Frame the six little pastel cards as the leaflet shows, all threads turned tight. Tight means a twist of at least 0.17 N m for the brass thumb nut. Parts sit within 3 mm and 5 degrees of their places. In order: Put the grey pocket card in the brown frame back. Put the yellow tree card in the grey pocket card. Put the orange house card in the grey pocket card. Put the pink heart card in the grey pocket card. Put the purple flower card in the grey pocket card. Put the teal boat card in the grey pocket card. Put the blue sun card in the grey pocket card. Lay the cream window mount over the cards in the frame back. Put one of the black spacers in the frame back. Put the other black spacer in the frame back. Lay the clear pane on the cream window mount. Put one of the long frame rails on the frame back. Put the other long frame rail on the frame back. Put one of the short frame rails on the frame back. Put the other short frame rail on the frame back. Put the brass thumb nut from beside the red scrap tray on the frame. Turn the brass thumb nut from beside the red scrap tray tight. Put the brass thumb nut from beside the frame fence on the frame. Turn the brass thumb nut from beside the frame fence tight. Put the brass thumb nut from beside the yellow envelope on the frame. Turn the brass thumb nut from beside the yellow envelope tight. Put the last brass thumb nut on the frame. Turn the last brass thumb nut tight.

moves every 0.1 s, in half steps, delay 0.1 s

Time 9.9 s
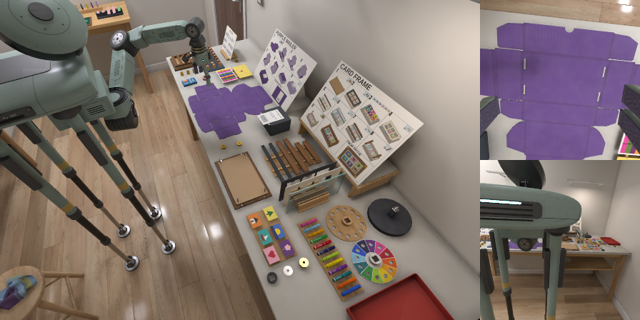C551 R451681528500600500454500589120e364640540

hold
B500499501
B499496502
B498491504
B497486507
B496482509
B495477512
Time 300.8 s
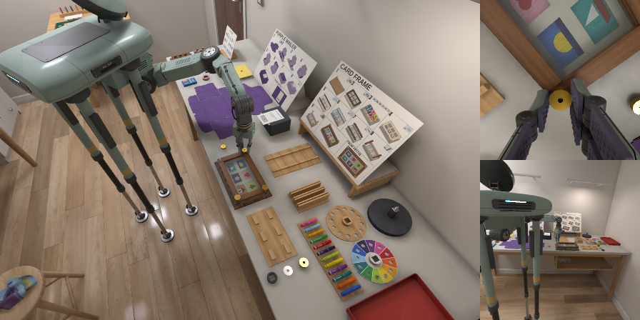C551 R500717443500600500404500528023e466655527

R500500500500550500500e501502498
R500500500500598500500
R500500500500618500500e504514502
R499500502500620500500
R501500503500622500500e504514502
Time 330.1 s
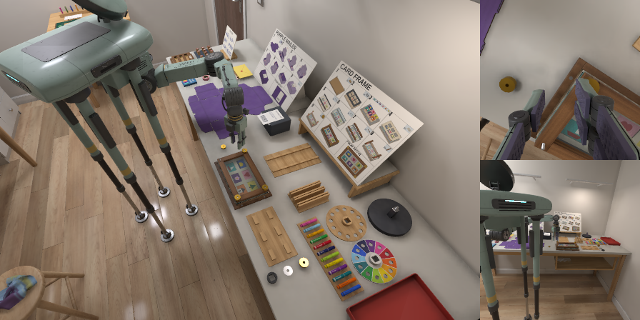C551 R491711448500600499583500445034e468665534

R482500509500450500500e498490513
R484500510500448500500e498488514
R484498510500446500500e498492514
R485500508499452502500e498494508
R488500507499460502500
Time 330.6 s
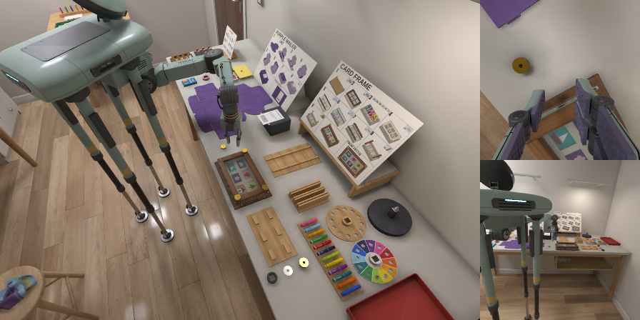C551 R487711451501600500599499490034e467663538

R490502506502468501500
R491502505502470501500
R489504504500468500500
R488506507500460500500
R484508510500448500500e497494516
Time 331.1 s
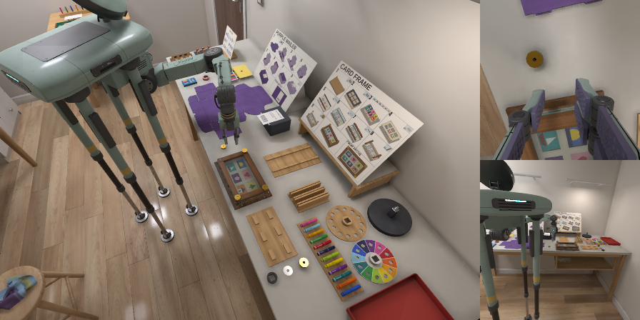C551 R484711452500600500598500521034e467663540

R481510511499436502500e496492518
R479512512500424500500e495490520
R478512514500416500500e494490522
R478514514500414500500e494488517
R478514514499416502500e494490517
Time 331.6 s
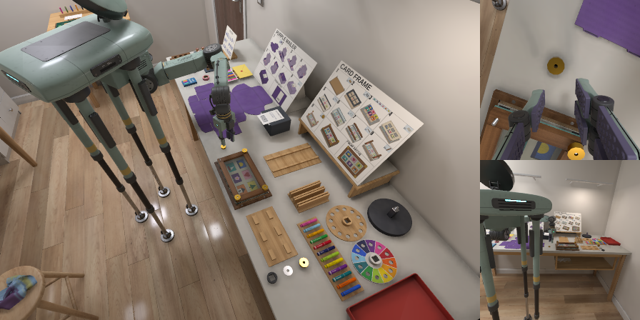C551 R479714455500600500564500576034e466660544

R479512512499426502500e495492515
R484512510500436500506e496492513
R488512507500448500500e497494505
R491510505500460500500e498496504
R494506504499472502500e498496504
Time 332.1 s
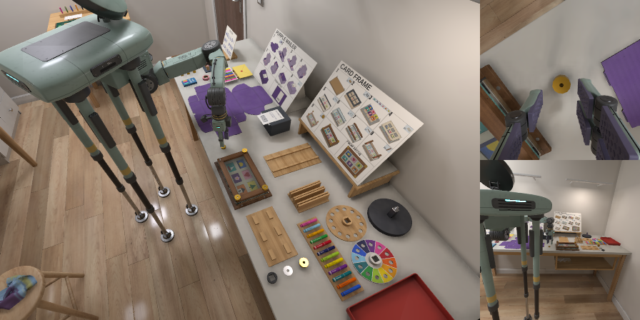C551 R474718458500600500510500599040e464658548

R496504503500482500500
R497502501500492500500
hold
R500500500
hold
R500502500
R502514501
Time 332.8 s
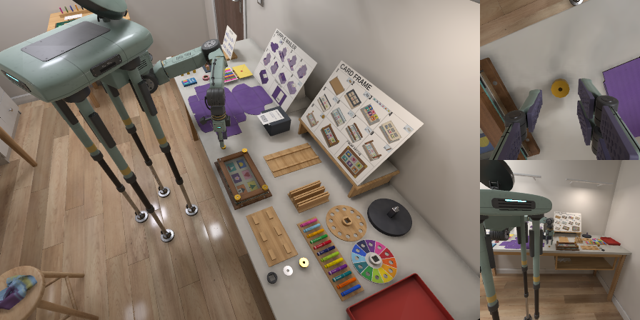C551 R474719458500600500499500600040e464657549

R502526501
R502530501
R500528500
R500524500
R500520500
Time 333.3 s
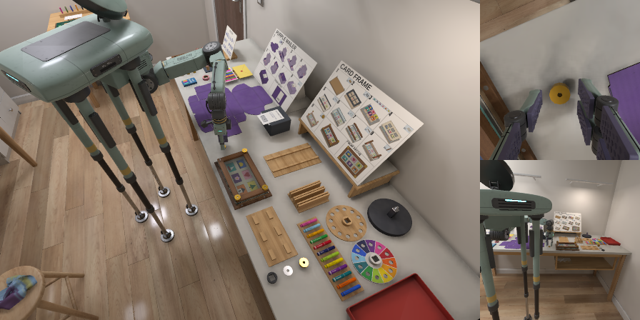C551 R474724459500600500499500600040e465661549

R500512500
hold
hold
hold
R500500500500500500477
hold
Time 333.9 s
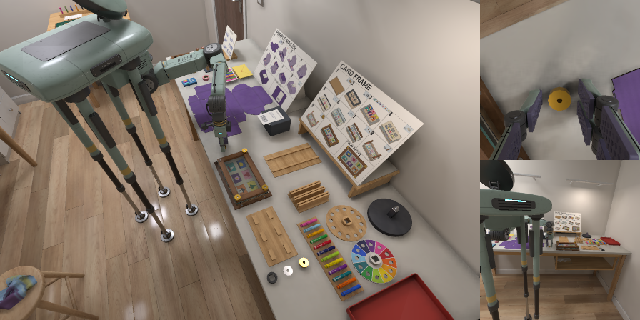C551 R474727459500600500499500600040e465662549

hold
hold
hold
hold
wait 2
R500484496500494500500
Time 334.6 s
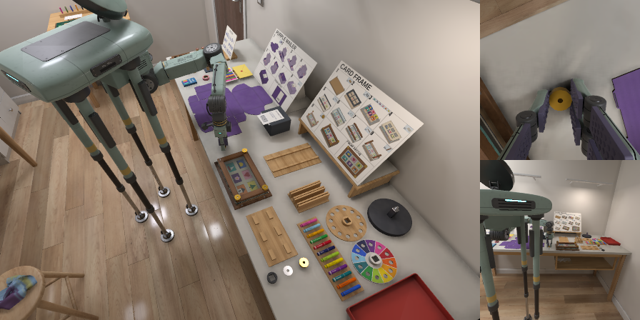C551 R474727459500600500499500600023e465662549

R500470491500486500500
R500462482500474500500e498472481
R500460473500462500500e498468472
R499454464500452500500e498466462
R499454460500448500500e498468462
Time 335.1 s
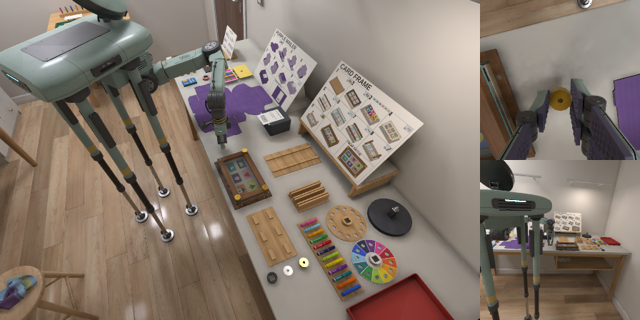C551 R474720455500600500481500598023e465657545

R501460461500450500500
R500472467500458500500
R500486476500470500500
R499494479500478500500
R499498479500482500500
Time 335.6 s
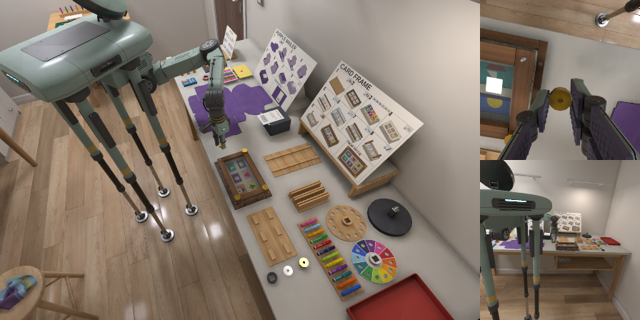C551 R474711446500600500444500583023e465651536

R500500478498480499500
R501502479498480499500
R501502479500480500500
R500504471500476500500e498492472
R499506466500472500500e497492470
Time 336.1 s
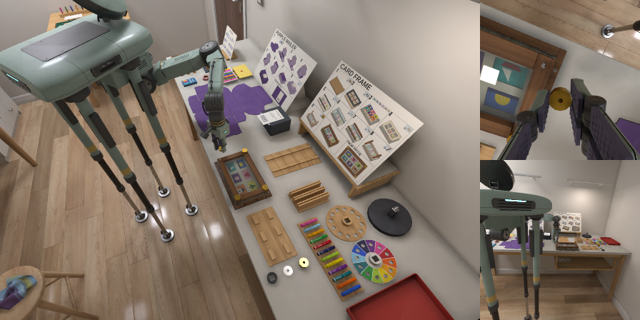C551 R474711440500600500430500571023e465651530

R499504471500474500500
R501504480500482500500
hold
R501500498
hold
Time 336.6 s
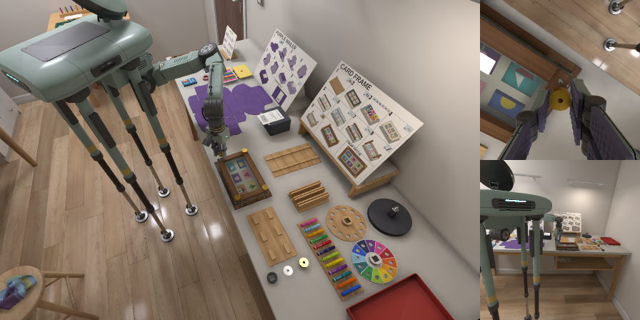C551 R474712434500600500418500557023e464650524

hold
hold
R497502496
R495504496
R496506494
R495506493
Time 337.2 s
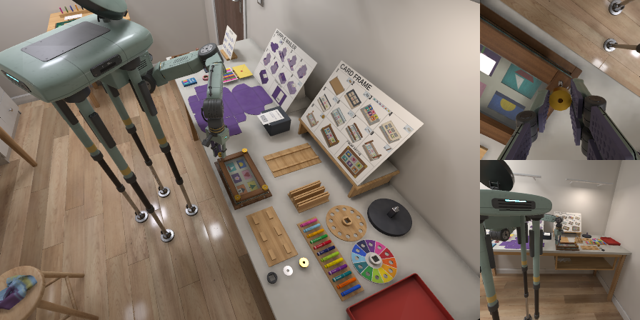C551 R473713433500600500418500557023e464650524

R495506493
R495506493
R497506496
R499508497
R498510499
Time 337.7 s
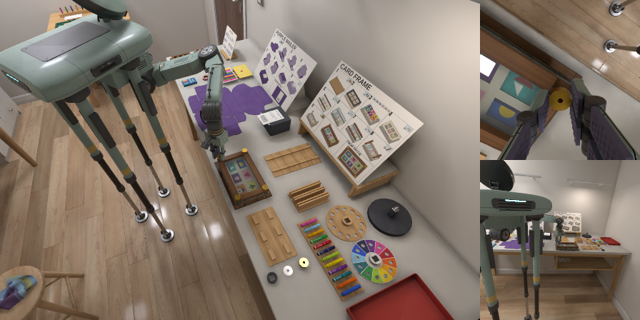C551 R472714432500600500418500557023e465651522

R498510499
R500508500
R502508501
hold
hold
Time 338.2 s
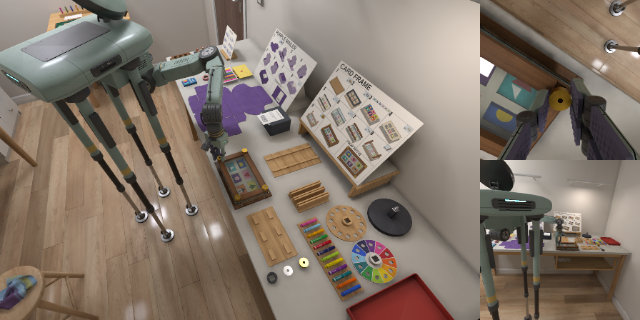C551 R472717432500600500418500557023e465653522

hold
R500498500500548500500e502506501
R500500500500598500500
R500500500500620500500e505520503
R500500500500620500500
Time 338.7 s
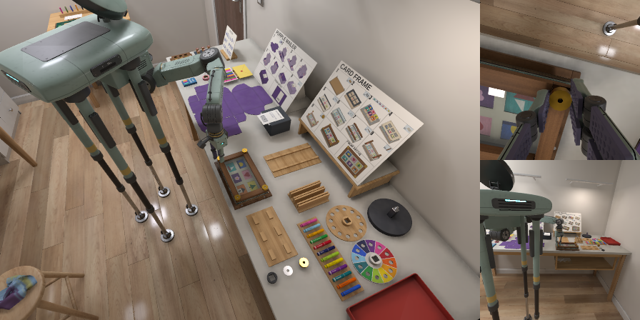C551 R472717432500600500452500587023e466655522

R500500500500618500500e504518500
R502500501500622500500
R502500501500622500500e504516502
R502500501500620500500
R502500501498622499500e503514504
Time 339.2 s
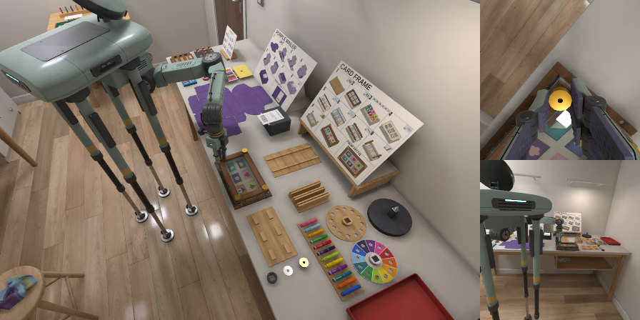C551 R472717432500600500556500583023e467660522

R502500501498620499500
R502500501501620498500e502512501
R502500501501620498500
R502500501500620500500e502512501
R500500500500620500500
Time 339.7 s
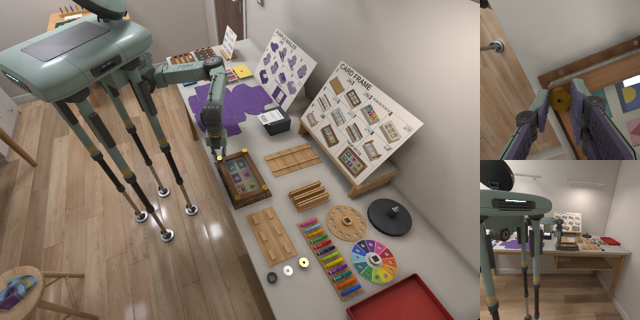C551 R472717432500600500599500488023e468664522

R500500500500622500500e502512496
R500500500500622500500
R500500500500622500500e501508498
R500500500498624499500
R500500500498624499500e501508503
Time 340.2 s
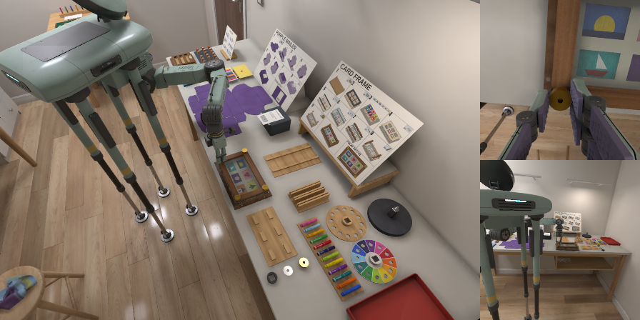C551 R472717432500600500535500406023e468668521

R500500500500622500500
R500500500500622500500e501508498
R500500500500622500500
R500500500500622500500e500504500
R500500500500612500500
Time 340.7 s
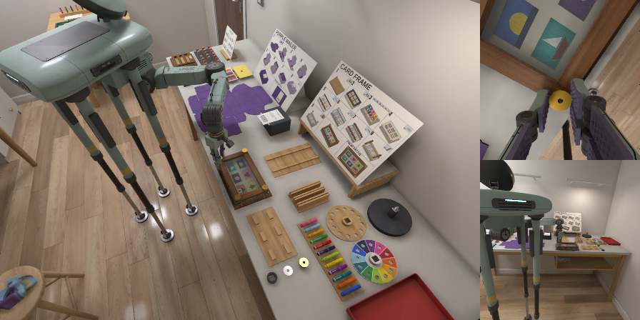C551 R472717432500600500431500427023e468670521

R500498500500574500500
hold
hold
hold
R499500502500452500510
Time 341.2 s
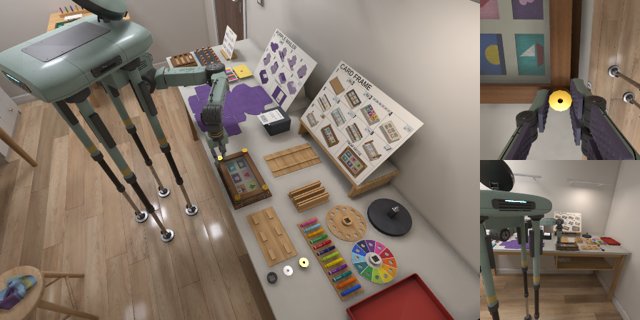C551 R472717432500600500407500463023e468671521

R499500502500402500509e500492500
R500500500500382500500
R500500500500382500500e499486502
R500500500500380500500
R500498500500378500500e498486504
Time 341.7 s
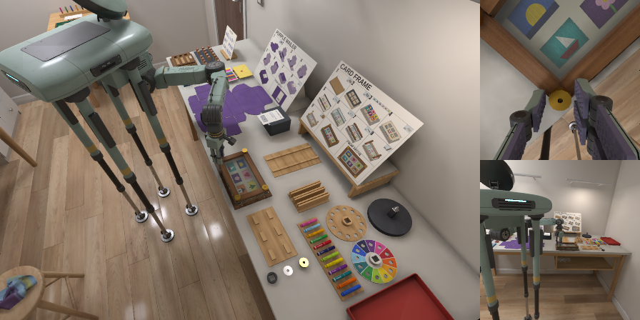C551 R472717432500600500470500404032e468670521

R500500500500382500500
R500500500500382500500e499492502
R500500500500380500500e499490502
R500500500500382500500
R500500500500380500500e498488504
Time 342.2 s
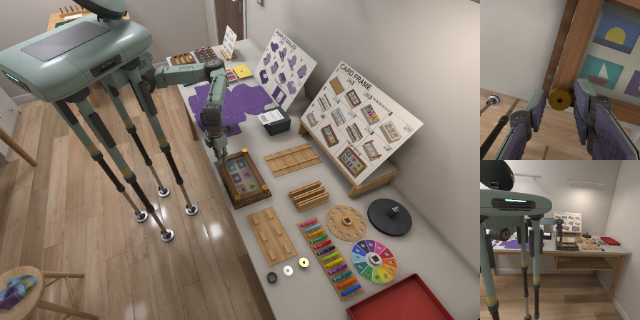C551 R472717432500600500571500430032e468667522

R500500500500380500500
R500500500500380500500e497482501
R500500500499378502500
R500500500500380500500e496482503
R500500500500382500500
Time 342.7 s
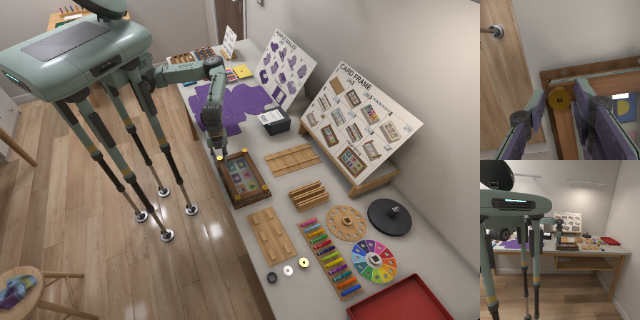C551 R472717432500600500595500531032e468664522

R500498500500380500500e497484501
R500500500500382500500e496480503
R500502500500378500500
R500500500500380500500e496482505
R500498500500382500500
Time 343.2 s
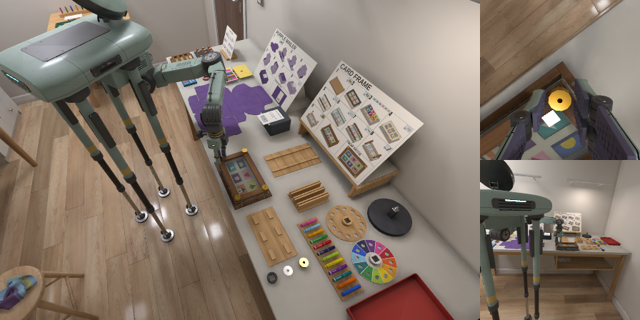C551 R472717432500600500516500599032e467659522

R500500500498380499500e495476502
R500500500498380499500
R502500501500396500486e494478499
R500500500500478500500
R498498499500568500500
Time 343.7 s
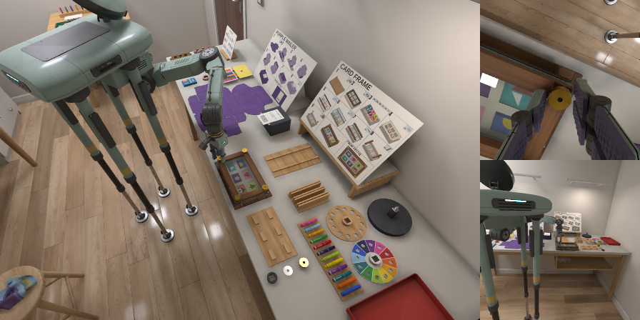C551 R472717432500600500427500568027e465654522

R500500500500612500500e506522501
R500500500500622500500
R500500500500622500494e504518500
R499500502502620501500
R499500502502622501500e504518497
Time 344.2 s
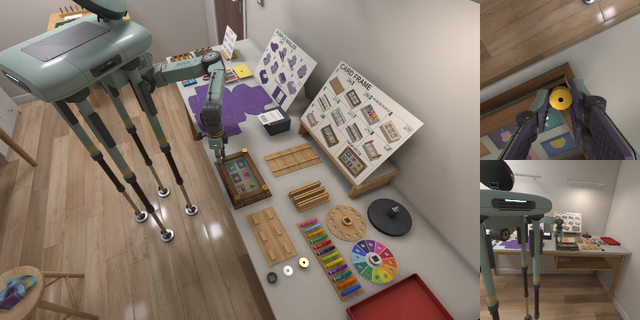C551 R472717432500600500518500598023e467658522

R501500503500622500500
R501500503500622500500e503514499
R502500501501622498500
R502500501501622498500e502510496
R502500501501622498500
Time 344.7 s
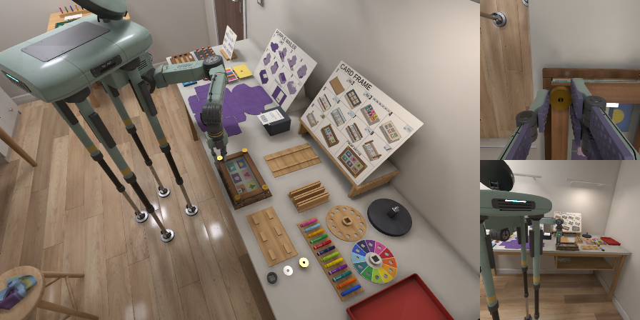C551 R472717432500600500596500527023e468663522

R502500501501620498500e502512501
R502500501500620500500
R502500501500620500500e502512496
R502500501500622500500
R503500499501622498500e500504500
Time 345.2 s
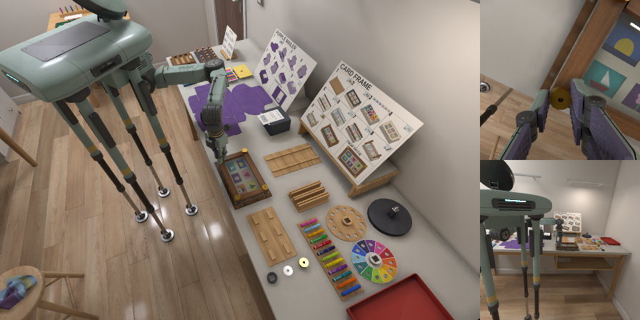C551 R472717432500600500568500427023e468667522

R503500499501620498500
R503500499498622499500e501506498
R503500499500620500500
R501500498500622500500e501510498
R501500498498620499500
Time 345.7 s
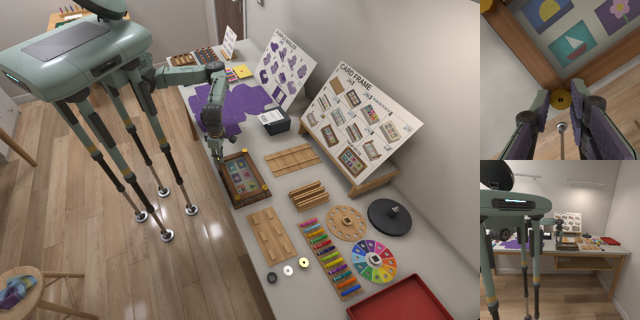C551 R472717432500600500464500407023e468669521

R501500498498620499500e501506498
R501500498500612500500
R501500498500572500500
R500500500500528500500
hold
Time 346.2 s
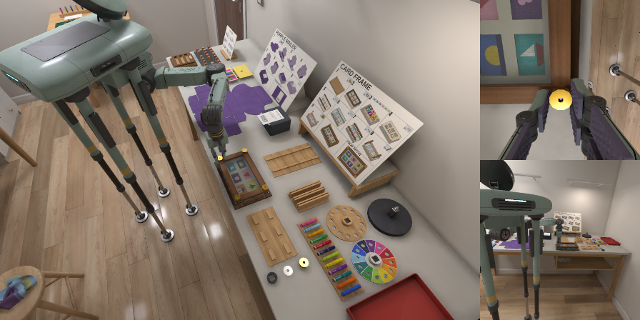C551 R472717432500600500406500467023e469672521

hold
R500500500500450500510e499490502
R500500500500402500509
R501500498500382500500e499490502
R501500498500380500500
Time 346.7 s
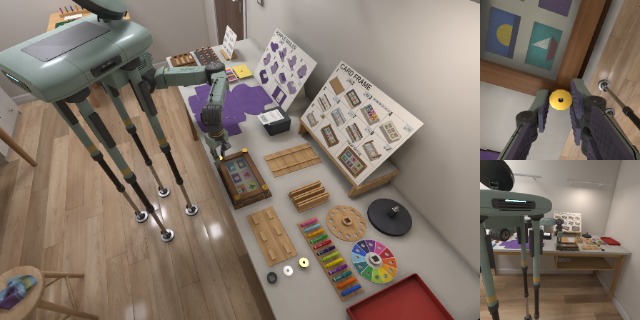C551 R472717432500600500429500430023e468671521

R500500500500376500500e499490502
R499500502500380500500
R500500500500378500500e499490502
R500500500500378500500
R500500500500380500500e498486504
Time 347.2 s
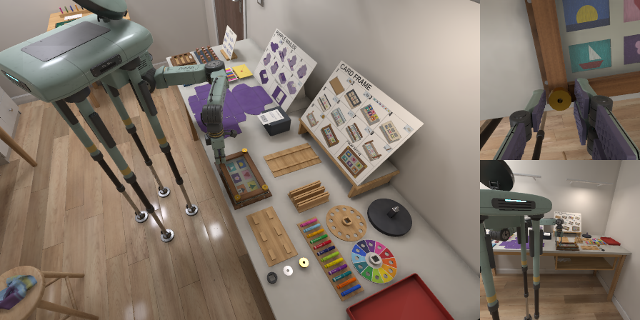C551 R472717432500600500532500405032e468669521

R500500500500380500500
R500500500500382500500e498486504
R500500500500382500500
R500500500500380500500e498488504
R500500500500378500500
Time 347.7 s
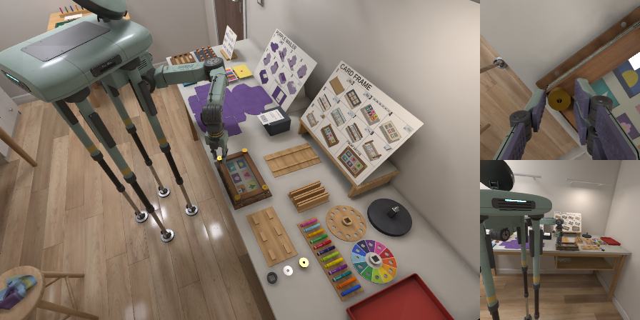C551 R472717432500600500599500486032e468665522

R500500500500380500500e497482501
R500500500500378500500
R500500500500380500500e496482503
R500500500500380500500
R500498500500380500500e496480505
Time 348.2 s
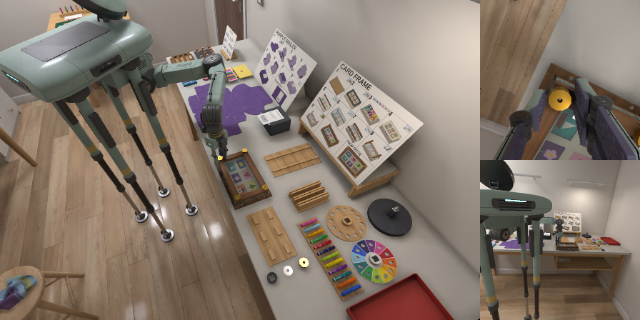C551 R472717432500600500557500582032e467661522

R500500500498382499500
R500500500500378500500e495478502
R500500500499378502500
R500498500500378500500e495478502
R500500500500394500486
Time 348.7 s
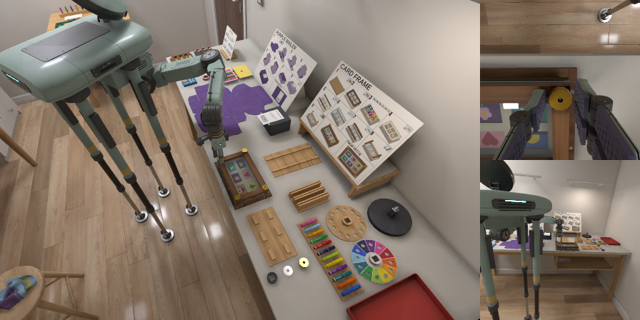C551 R472717432500600500453500588032e466657522

R500502500500476500500e498494499
R500500500500566500500
R500498500500612500500e505518504
R500500500500620500500
R500500500500620500500e504518500
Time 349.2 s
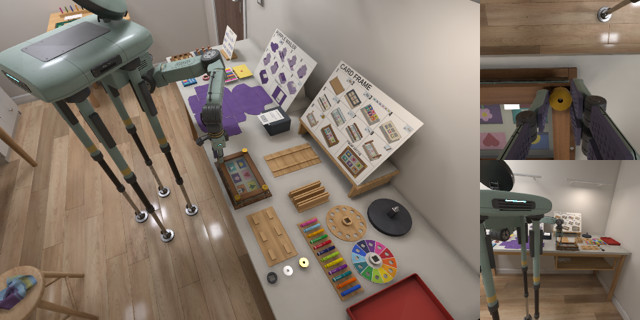C551 R472717432500600500475500597023e466657522

R500500500500622500494
R500500500500620500500e504518502
R502500501500620500500
R502500501500622500500e503514499
R502500501500620500500
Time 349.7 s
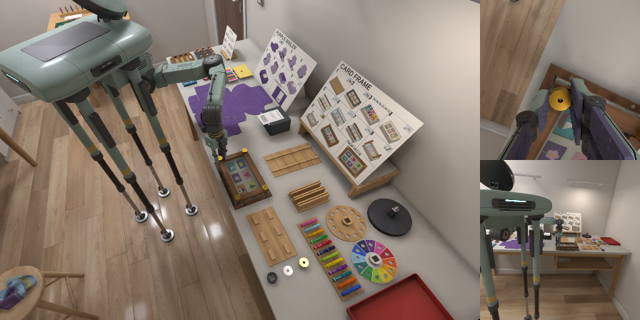C551 R472717432500600500576500566023e467662522

R502500501500620500500e502512501
R502500501500622500500
R502500501498622499500e502510501
R502500501498620499500
R501500498501620498500e501510498
